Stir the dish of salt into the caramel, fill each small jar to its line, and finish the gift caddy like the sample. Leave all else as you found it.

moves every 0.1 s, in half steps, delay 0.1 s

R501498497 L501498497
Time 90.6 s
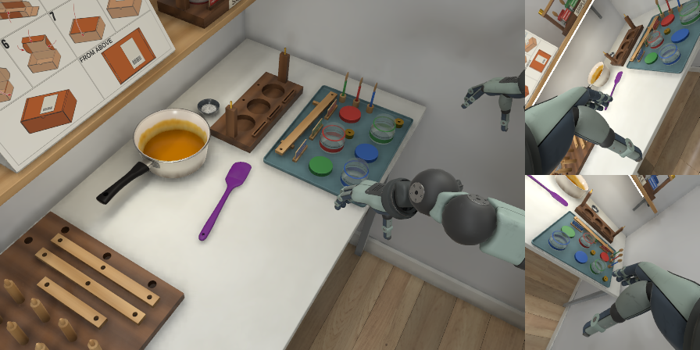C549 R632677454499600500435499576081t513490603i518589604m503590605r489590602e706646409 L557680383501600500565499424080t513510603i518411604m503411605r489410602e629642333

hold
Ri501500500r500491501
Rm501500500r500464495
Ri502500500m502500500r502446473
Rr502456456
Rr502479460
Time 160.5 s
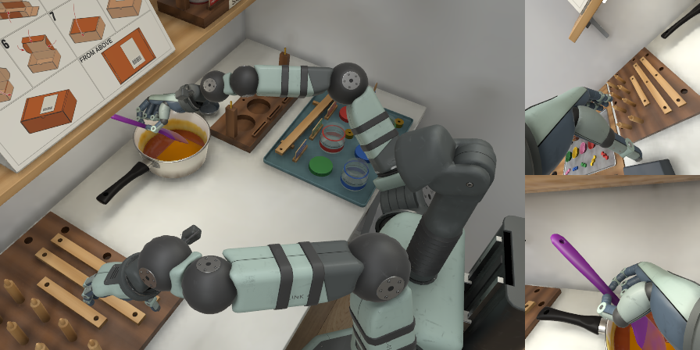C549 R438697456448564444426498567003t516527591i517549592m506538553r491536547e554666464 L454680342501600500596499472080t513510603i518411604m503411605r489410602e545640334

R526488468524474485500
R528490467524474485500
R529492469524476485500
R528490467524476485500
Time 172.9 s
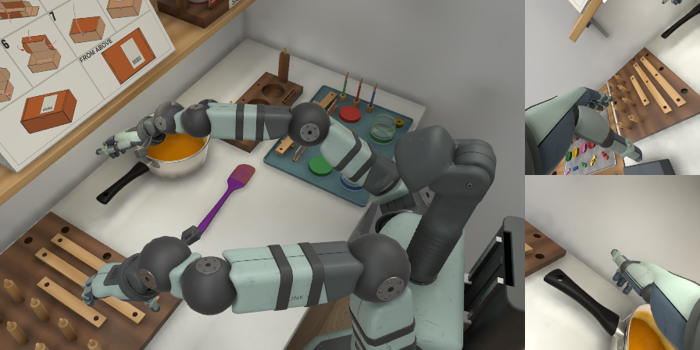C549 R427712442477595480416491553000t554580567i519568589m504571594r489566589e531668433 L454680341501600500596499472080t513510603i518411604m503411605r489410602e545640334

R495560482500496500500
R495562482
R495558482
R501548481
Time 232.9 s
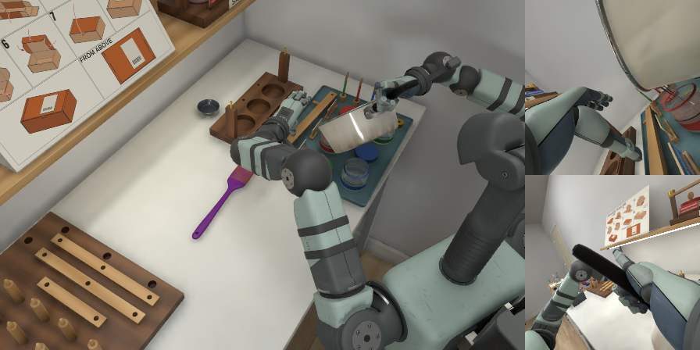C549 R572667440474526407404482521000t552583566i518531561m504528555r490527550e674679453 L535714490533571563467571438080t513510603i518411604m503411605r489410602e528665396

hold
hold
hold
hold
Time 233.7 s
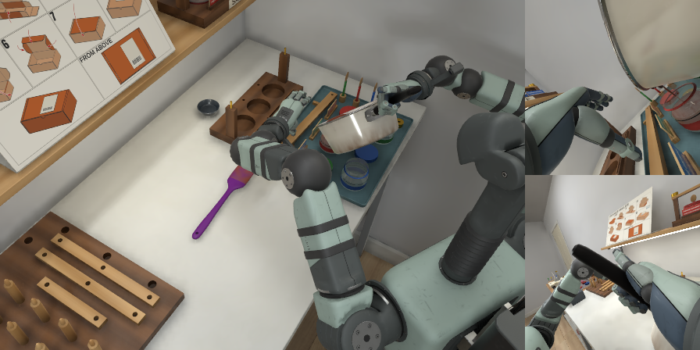C549 R573668437474530408405478520000t552583566i518531561m504528555r490527550e676679452 L535715490533571563467571438080t513510603i518411604m503411605r489410602e528665396

R511514474522500507500
R512514476520500508500
R510514477520500508500
R509514479520500508500
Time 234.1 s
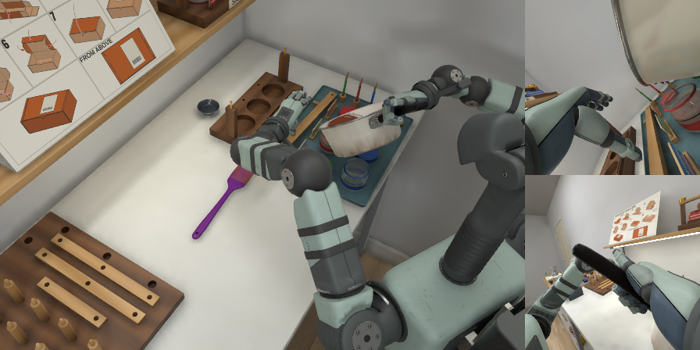C549 R576672433472536411406473519000t552583566i518531561m504528555r490527550e680680450 L535714490533571563467571438080t513510603i518411604m503410605r489410602e528665396

R509510482519498506500
R506506486516500505500
R503504489514500504500
R502502492514500504500
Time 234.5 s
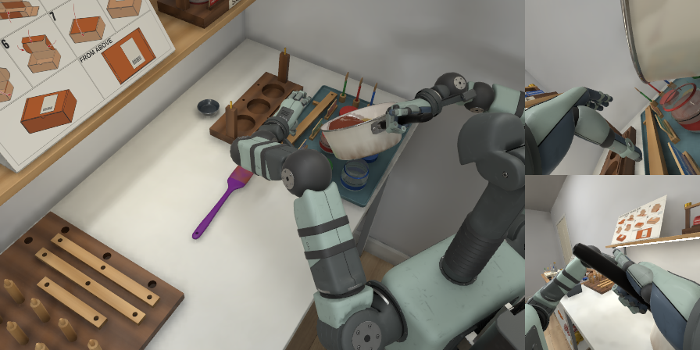C549 R578676430470541414407468517000t552583566i518531561m504528555r490527550e683681448 L535714490533571563467571438080t513510603i518411604m503411605r489410602e527665396

hold
hold
hold
hold
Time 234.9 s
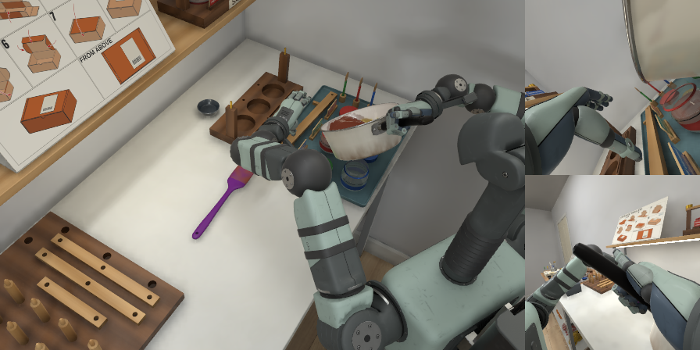C549 R578677430470542414407466516000t552583566i518531561m504528555r490527550e684681448 L535714490533571563467571438080t513510603i518411604m503411605r489410602e527665396

R500496496510500502500
hold
hold
hold
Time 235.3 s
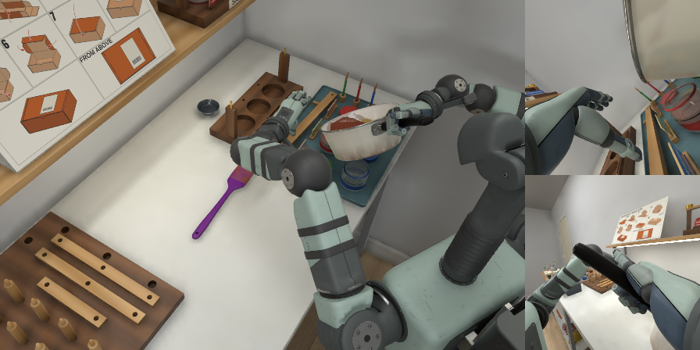C549 R578677429470542414407466516000t552583566i518531561m504528555r490527550e684681448 L535714490533571563467571438080t513510603i518411604m503411605r489410602e527665396

hold
hold
hold
hold
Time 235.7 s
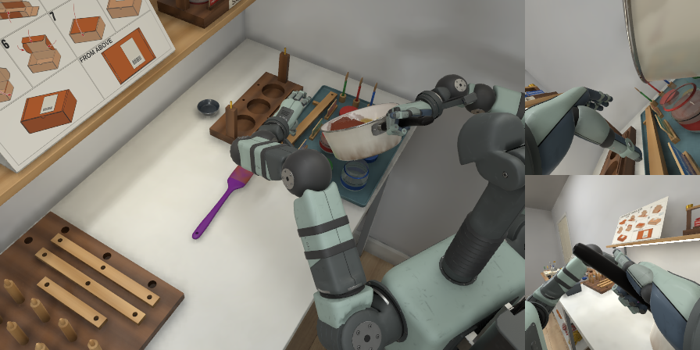C549 R578677429470542414407466516000t552583566i518531561m504528555r490527550e684681448 L535714490533571563467571438080t513510603i518411604m503411605r489410602e527665396

hold
hold
hold
hold
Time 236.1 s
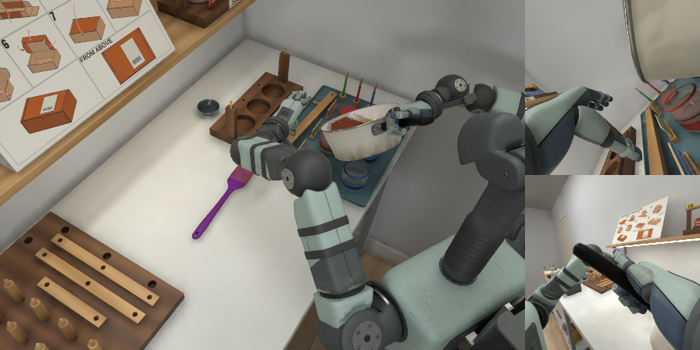C549 R578677429470542414407466516000t552583566i518531561m504528555r490527550e684681448 L535714490533571563467571438080t513510603i518411604m503411605r489410602e527665396

hold
hold
R501480497 L520486503500504500500
R504468498 L543474513500510500500
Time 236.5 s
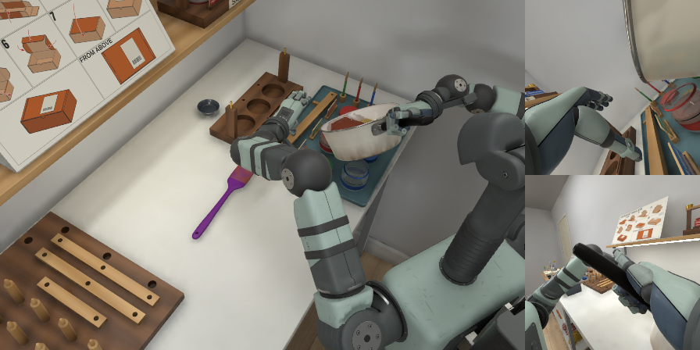C549 R578676429470542414407467516000t552583566i518531561m504528555r490527550e684681448 L535714490533571562467571438080t513510603i518411604m503411605r489410602e527665396

R524460503 L568462521501516502500
R547460511508498502500 L579456526500518500500
R568468521506498503500 L585454528500518500500
R579476526504498503500 L587456528500518500500e512518519
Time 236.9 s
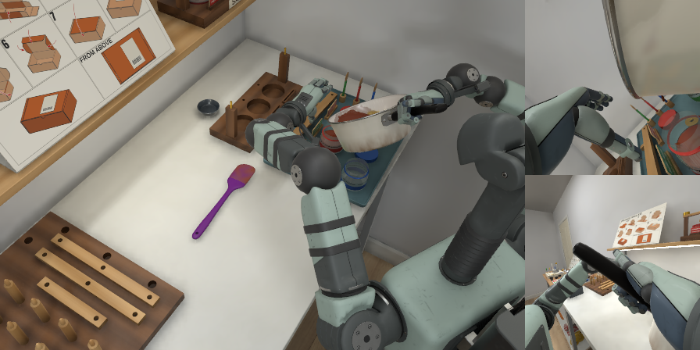C549 R583670431471542414407466515000t552583566i518531561m504528555r490527550e686682446 L547708495539571559461571441080t513510603i518411604m503411605r489410602e532665397

R582480527 L587464528502518499500
R581480525505498502500 L583480528502516499500
R581480525506498503500 L574520524500512500500
R578484524506498503500 L560554520500506500500e507548530
